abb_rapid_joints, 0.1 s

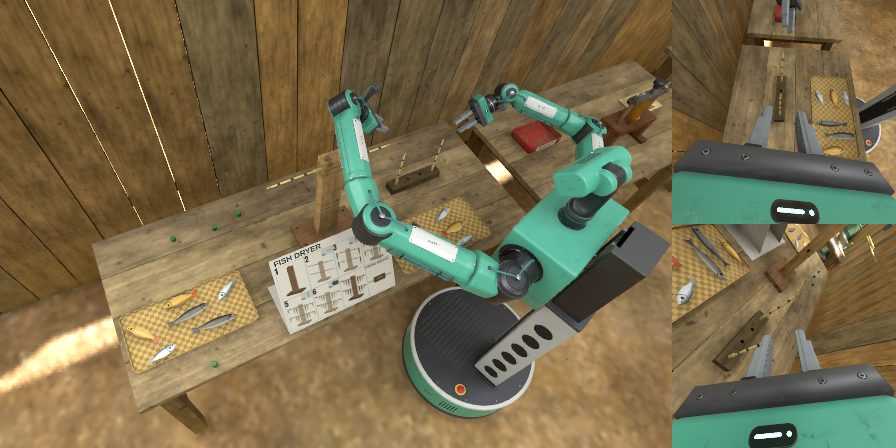R joints 53 66 -43 109 -59 58 -106, 573 -244 290, 24 85 -47, 58 26 77, 30. L joints 108 32 -92 64 -34 86 -75, 679 113 437, -20 -72 -66, -93 35 -9, 30. Torso joints 583. Base. Camera 59 1021 1481, 35 -42 -84, -69 -72 8
T_ROB_R: MoveAbsJ [52.9,66.5,-42.9,109.2,-58.8,57.6,-106.5], vmax, fine, tool0;
T_ROB_R: g_MoveTo 29.9;
T_ROB_L: MoveAbsJ [107.6,31.6,-91.6,63.6,-34.1,86.4,-75.5], vmax, fine, tool0;
T_ROB_L: g_MoveTo 29.9;
Set_torso [582.5];
Set_base [0.0,0.0,0.0];

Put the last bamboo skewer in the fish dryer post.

T_ROB_R: MoveAbsJ [58.9,63.7,-46.9,108.9,-66.6,63.4,-99.8], vmax, fine, tool0;
T_ROB_L: MoveAbsJ [109.5,29.7,-95.3,66.3,-37.5,84.4,-67.1], vmax, fine, tool0;
Set_base [0.1,0.2,0.0];
